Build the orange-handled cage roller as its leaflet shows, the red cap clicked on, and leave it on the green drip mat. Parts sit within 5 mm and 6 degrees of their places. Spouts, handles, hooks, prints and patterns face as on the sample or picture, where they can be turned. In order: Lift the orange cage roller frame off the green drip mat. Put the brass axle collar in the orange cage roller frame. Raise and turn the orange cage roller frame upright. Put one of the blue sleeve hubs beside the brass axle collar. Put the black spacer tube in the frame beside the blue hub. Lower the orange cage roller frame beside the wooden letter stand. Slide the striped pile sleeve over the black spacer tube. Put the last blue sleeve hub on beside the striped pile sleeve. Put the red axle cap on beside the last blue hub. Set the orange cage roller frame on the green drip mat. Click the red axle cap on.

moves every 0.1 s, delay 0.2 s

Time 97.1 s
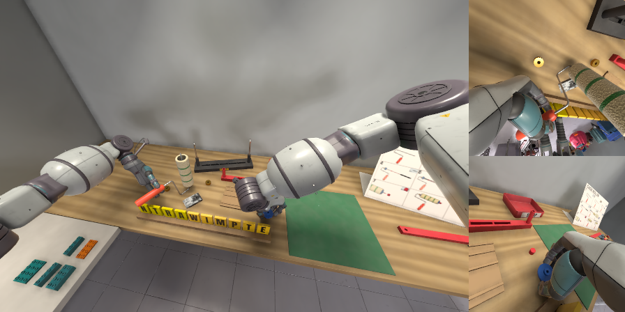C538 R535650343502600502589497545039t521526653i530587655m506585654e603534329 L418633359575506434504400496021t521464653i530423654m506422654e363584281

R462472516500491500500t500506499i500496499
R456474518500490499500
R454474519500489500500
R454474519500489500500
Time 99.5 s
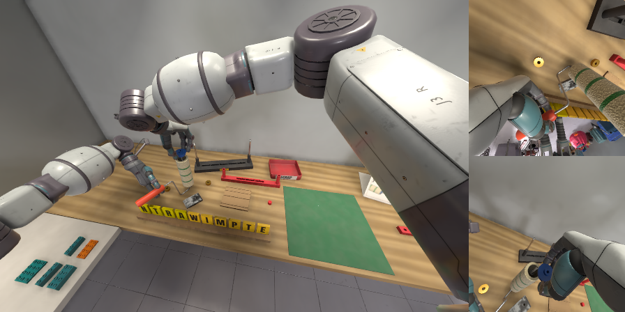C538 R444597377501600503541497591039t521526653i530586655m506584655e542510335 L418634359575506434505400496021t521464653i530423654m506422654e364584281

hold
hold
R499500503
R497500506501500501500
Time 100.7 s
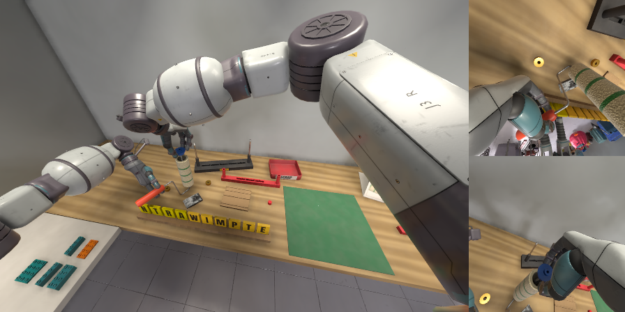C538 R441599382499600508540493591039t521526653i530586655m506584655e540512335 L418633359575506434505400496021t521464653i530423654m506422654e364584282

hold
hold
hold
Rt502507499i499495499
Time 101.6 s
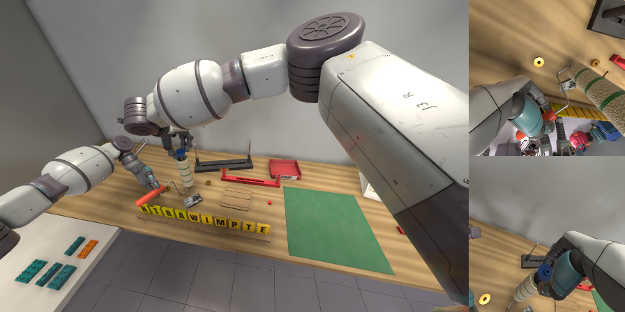C538 R441600382499600508540493591039t522526653i530586655m506584655e540512335 L418633359575506434505400496021t521464653i530423654m506422654e364584282

R500510500
R500508500
R500505500
R500502500
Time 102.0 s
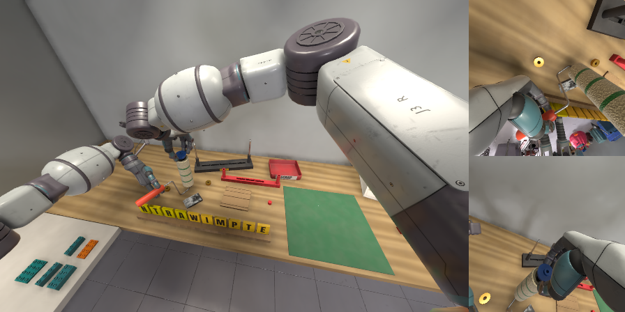C538 R441604382499600508540493591039t522526653i530586655m506584655e539515335 L418633359575506434505400496021t521464653i530423654m506422654e364584281

hold
hold
Rt500503500i500497500m500499500
Rt501500500i500499500m500499500
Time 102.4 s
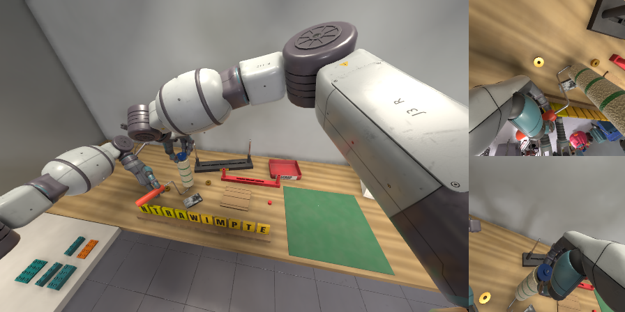C538 R441605383499600508540493591039t522526653i530586655m506584655e539515336 L418633359575506434505400496021t521464653i530423654m506422654e364584282

Rt500499500i500501500m500501500
hold
Rt500499500i500501500m500502500
Ri500501500m500502500
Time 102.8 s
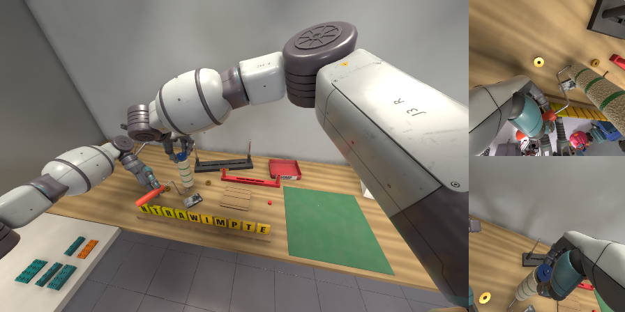C538 R441605383499600508540493591042t522524653i530588655m506585655e539515336 L418633359575506434505400496021t521464653i530423654m506422654e364584282

Rt500498500i500502500m500502500
hold
Rt499500500i500502500m500503500
Rt499502500m500504500
R500497500499500500500m500503500
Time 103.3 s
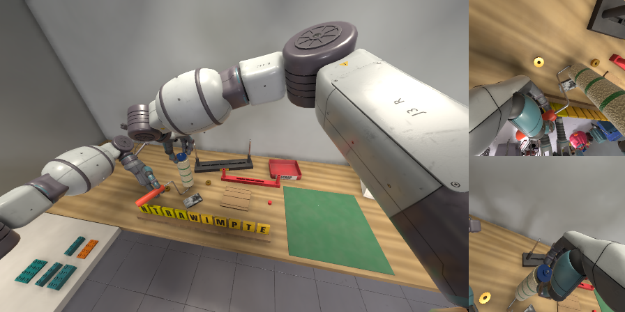C538 R441605383499600508540493591045t522523653i530590655m506587655e539515336 L418633359575506434505400496021t521464653i530423654m506422654e364584282

R500492500498500501500t500502500
R501488500497500501500
R502487499497500501500
R501490499497500501500
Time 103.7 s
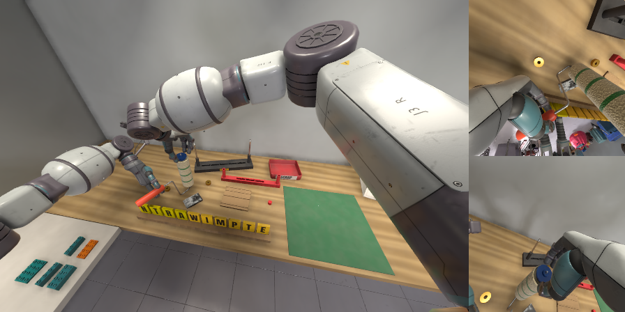C538 R441603382498600506540495592045t521525653i530591655m506591655e540514335 L418633359575506434505400496021t521464653i530423654m506422654e364584281

R500495500
hold
hold
Lt506467488i499521492m501511496
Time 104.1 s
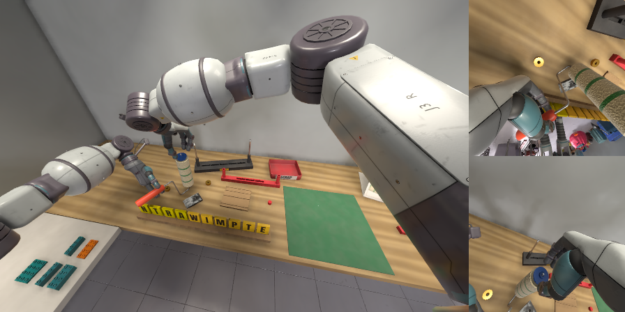C538 R441599382497600503540498592045t522525653i530591655m506591655e541513335 L418633359575506434505400496021t521464653i530423654m506422654e364584282

R500500499
hold
hold
hold
Rt500504500i500494500m500496500
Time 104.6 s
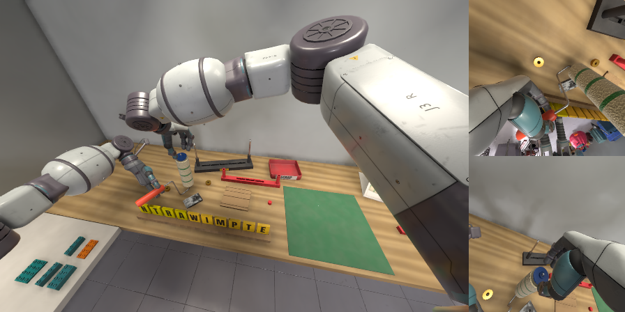C538 R441599382497600503540498592045t522525653i530591655m506591655e541513335 L418633359575506434504400496021t522464653i529423654m507422654e364584282

Rt500507500i500491500m500492500
Rt500510500i500489500m500490500
Rt500511500i500489500m500489500
Rt500511500m500494500
Rt500505500i500494499m500494499
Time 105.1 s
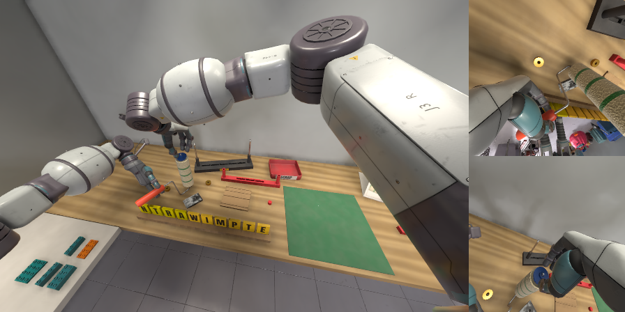C538 R441599382497600503540498592024t522535653i530579655m506580655e541513335 L418633359575506434504400496021t522464653i529423654m507422654e364584281

Rt500503500m500495500
Rt500501499i500497499m500498499
Rt500507498i500494499m500498499
Rt499500500i500501500m500499500
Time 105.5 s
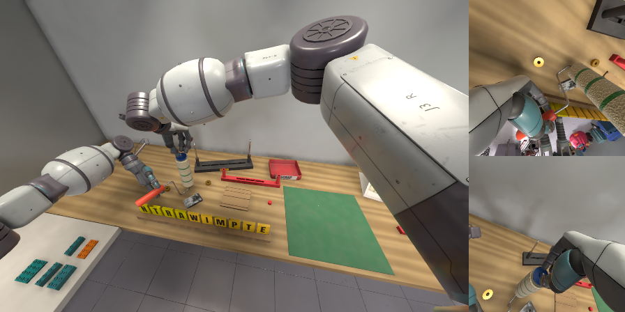C538 R441599382497600503540498592011t522541653i530573654m506574655e541513335 L418633359575506434504400496021t521464653i529423654m507422654e364584281

R500501500t500504499i500499499m500498500
R500504500t501508498i500496498m500496499
R500507501t500498500i500502500m500501500
R500509501t500501500i500500501m500499500
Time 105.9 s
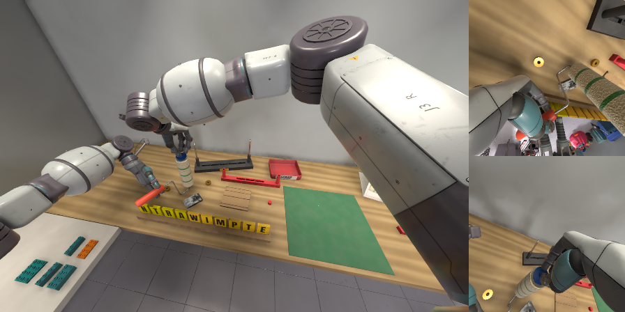C538 R441600382497600503540498592003t522547652i530570653m506571654e541513335 L418633359575506434504400496021t522464653i529423654m507422654e364584282

R499509501t499495502i500504502m500502501
R500509500
R500510500t500499501i500501500m500501500
R500510500t501503499i500498499m500499499
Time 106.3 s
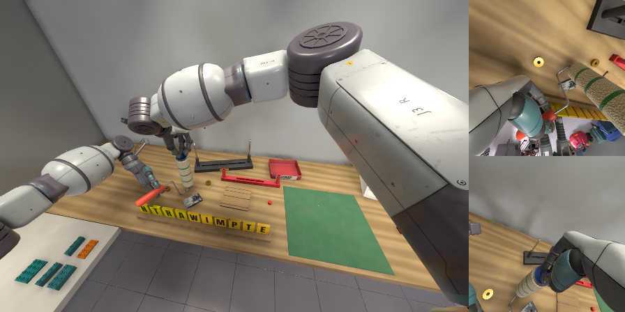C538 R441604383497600503540498592007t521544653i530572655m506572654e541515336 L418633359575506434504400496021t522464653i529423654m507422654e364584282

R500509500t501502499i500499499
R501510501i500498500m500498500
R501508501t500501500
R501504500t500504499i500497499m500498500
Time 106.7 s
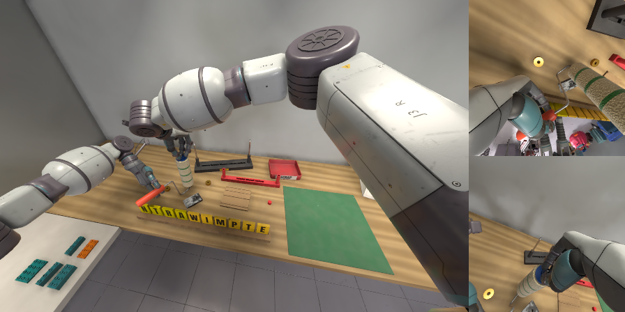C538 R441605383497600503540498592006t522545652i530571654m506571654e540516337 L418633359575506434505400495021t522464653i529423654m507422654e364584282

R501495500i500498499
R501482500t500503500i500499500
R501471499t500501500m500501500
R501469498t500497501i500503501m500503501
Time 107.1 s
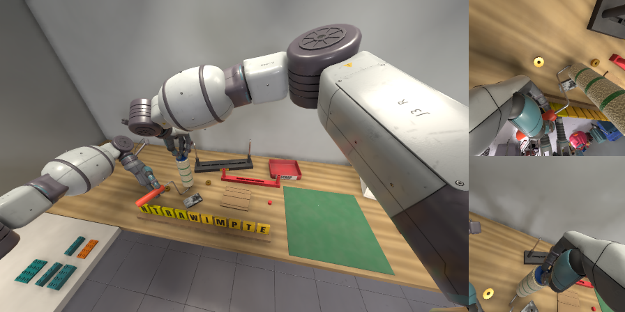C538 R441601382497600503540498592002t521547652i530569653m506570654e541514335 L418633359575506434504400496021t521464653i529423654m507422654e364584281

R501479498t500496501
R500491500
Rm500501500
hold
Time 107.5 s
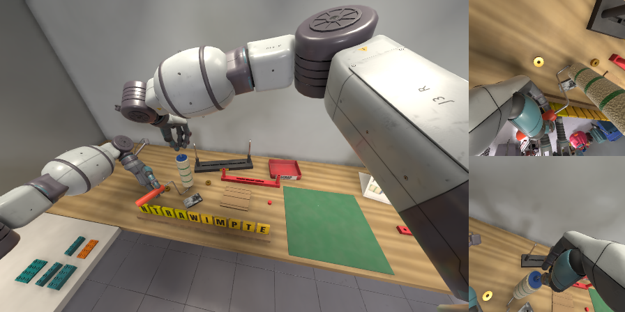C538 R441592382497600503540498592008t521544653i530572654m506572654e542510335 L418633359575506434505400496021t522464653i529423654m507422654e364584282

R500500500
hold
hold
hold
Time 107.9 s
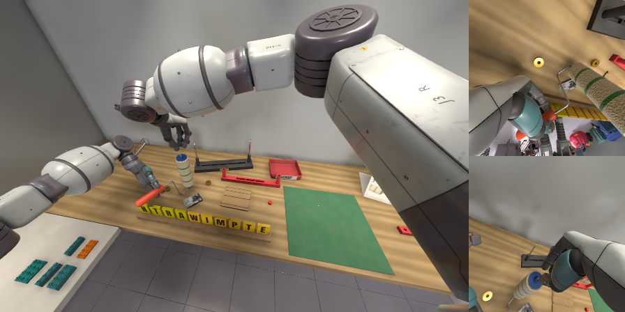C538 R441592382498600503540498592009t521543653i530572654m506573654e542509334 L418633359575506434504400496021t522464653i529423654m507422654e364584281

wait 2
Ri500501500
Rt500494501i500509502m500496497
Rt499477503i497527504m501485482
Rt500460502i495543501m502479460
Rt501456499i494542497m502487449
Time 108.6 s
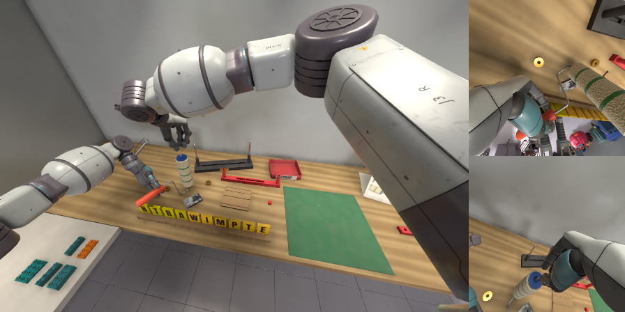C538 R441592382497600503540498592014t521540654i530578656m506570652e542510334 L418633359575506434504400496021t522464653i529423654m507422654e364584281

Rt501467496i494530494m501499461
Rt500480496m501503480
hold
hold
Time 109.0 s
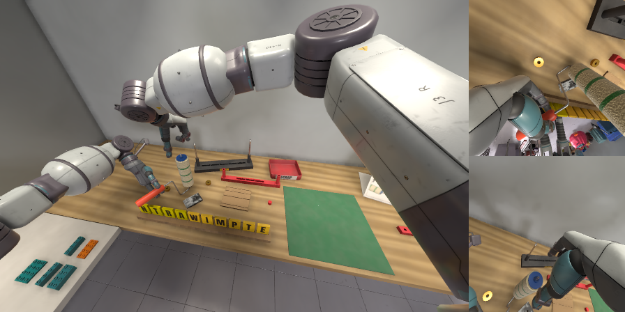C538 R441592382497600503540498592077t522493654i522627654m508554596e542510334 L418633359575506434504400496021t522464653i529423654m507422654e364584281

hold
R507504499t500506501i500491502
R515509497t500509501i500488502
R526515495t500511501i500486501
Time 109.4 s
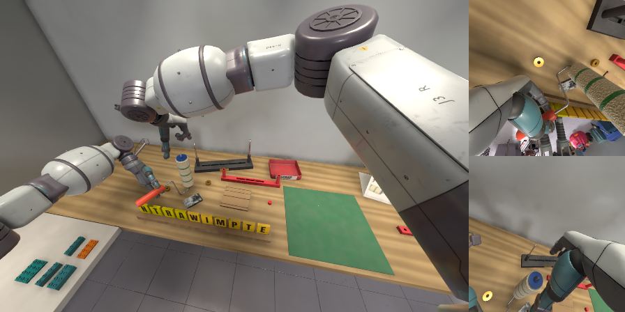C538 R442592382497600503540498592085t521486652i521629653m509554593e543510335 L418633359575506434504400496021t522464653i529423654m507422654e364584282

R536520493t500511500i500489500e530502502
R543524492499500500500t500511500i500490500e535502501
R545525491t500511500i500490499e538507501
R545526491t500510499i500489493e541509500
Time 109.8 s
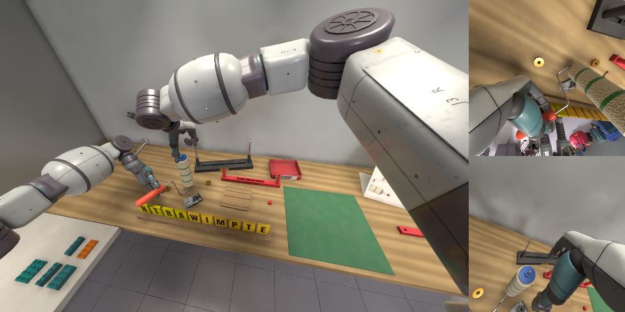C538 R454599379497600503540498592062t521501653i521612654m509554593e556510335 L418633359575506434504400496021t522464653i529423654m507422654e363584281

R545528491t500510495i501489488e539511499
R545527492499500500500t502511487i503491484e539509497
R545526491t503511482i503492488e537510496
R545526490t502507486i502492494e537510495 Le500500501
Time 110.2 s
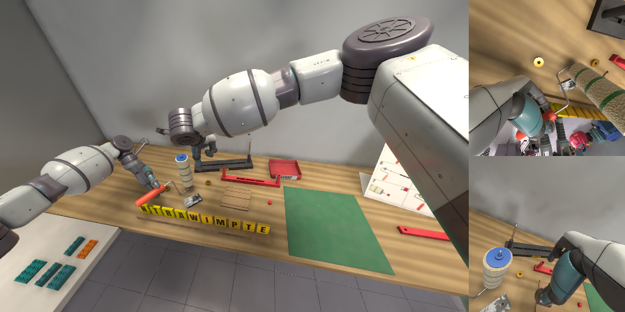C538 R474611376497600503540499592040t522515650i523596645m509554593e573515335 L418633359575506434504400496021t522464653i529423654m507422654e363584281

R545526490499501500500t500505492i500497498e537510493
R544523491t499504498i500497500
R545530487t500503499i501497499
R544527488i500497500
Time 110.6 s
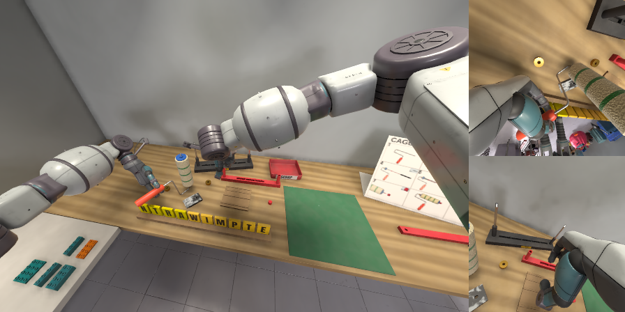C538 R493622372497600502540500592026t524525633i525589635m509554593e590519332 L418633359575506434504400495021t522464653i529423654m507423654e364584281

R544526488t500502500i500499500
R544527487t500501500i500499500e536512486
R544527486t500503500i500497499m500500498e538520484
R544526487i500500499m499500500e543528480
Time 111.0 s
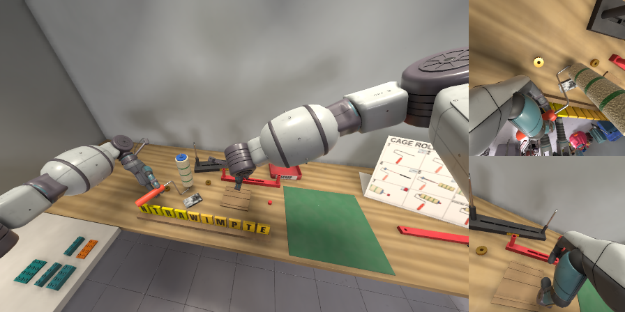C538 R513634366497600501540500591022t524528633i525586635m509554593e606525326 L418633359575506434504400496021t522464653i529423654m507422654e363583281

R544529487i500501500e542530478
R539525490m500500501e539529476 Lt505467488i500520493
R534527490e532529478
R524525493500500499500e520521486
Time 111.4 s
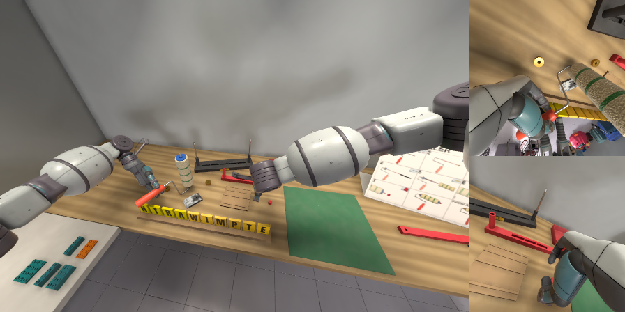C538 R531645361497600501540500591019t524531633i525585635m508554593e624537317 L418633359575506434504400495021t522464653i529423654m507422654e363583281

R513522496e507513495
R506517498
R502510500
hold
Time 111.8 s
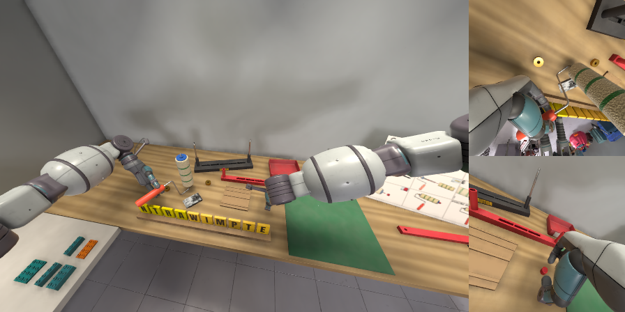C538 R540656358497600501540500592019t524531633i525586635m509554593e629544313 L418633359575506434505400496021t522464653i529423654m507422654e363583281

R500501499
hold
R500500500
hold
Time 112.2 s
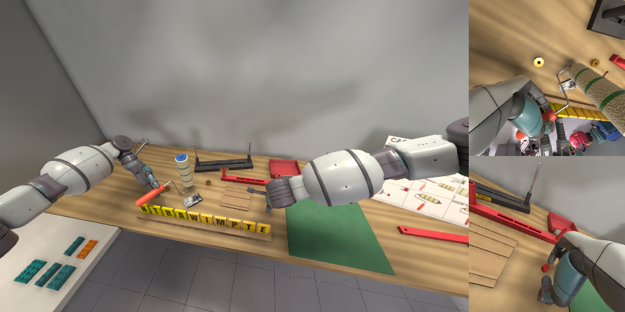C538 R541658358497600501540500591019t524531633i525586635m509554593e629545313 L418633359575506434505400496021t522464653i529423654m507422654e363583281

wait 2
R502501503
R504503507
R505508509
R504511508
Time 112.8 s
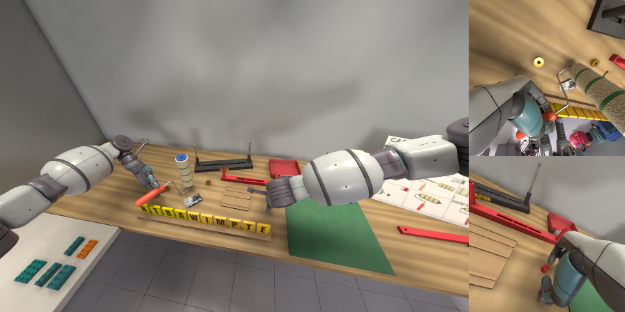C538 R542658360498600501540500591019t524531633i525586635m509554593e629545313 L418633359575506434504400496021t521464653i529423654m507422654e363583281

R502512504
R501512501
R500509500
R500505500
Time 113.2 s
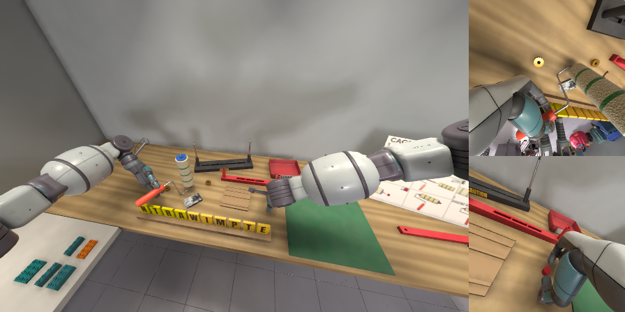C538 R543663362497600501540500591019t524531633i525586635m509554593e629548313 L418633359575506434505400496021t521464653i529423654m507422654e363583281

hold
hold
Ri500501501
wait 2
Rt500503500i500498501
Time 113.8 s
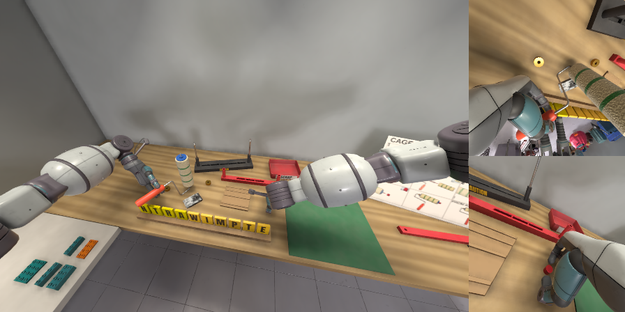C538 R543664362497600502540499591019t524531633i526585634m509554593e628548314 L418633359575506434504400496021t521464653i529423654m507422654e363583281

R501501499t500505500i500496501
R501500499
Ri501496500
Ri501495500
Rt500501500
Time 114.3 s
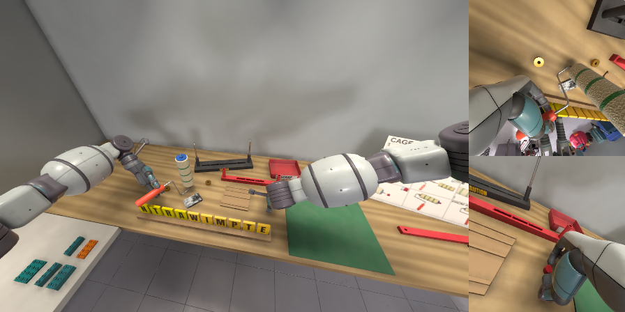C538 R543664362497600502540500591012t524535633i526581635m509554593e629548313 L418633359575506434504400496021t521464653i529423654m507422654e363583281

Rt500502500i500496501
Rt500503500i500496501
Rt500503500i500496500
Rt500503500i501495500
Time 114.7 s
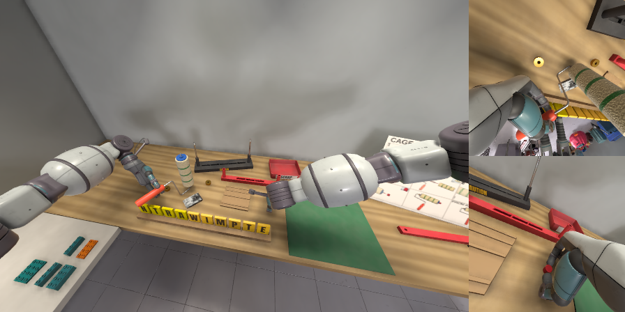C538 R543664362497600501540500591007t524538633i527576635m509554593e629548314 L418633359575506434504400496021t521464653i529423654m507422654e363583281

Rt500499500i500499500
Rt500501499i500499499m500500498
R499498500t500503498i500498498m500499496
R499493500t500504499i500497499
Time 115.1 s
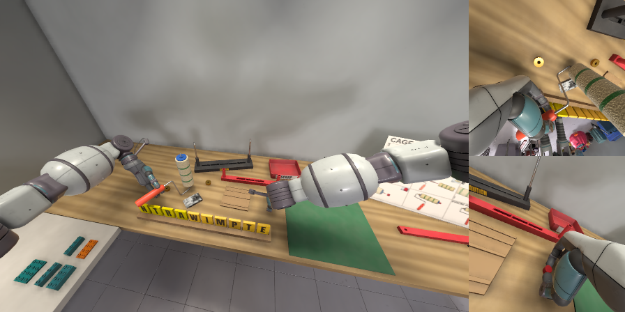C538 R543664362497600501540500591006t524538633i527574635m509554592e629548314 L418633359575506434504400496021t521464653i529423654m507422654e363583281

R499483500m500500496
R497475501t500501500i500498500m500500496e503484498
R489469502e498482502
R480468504m500501498e490482508
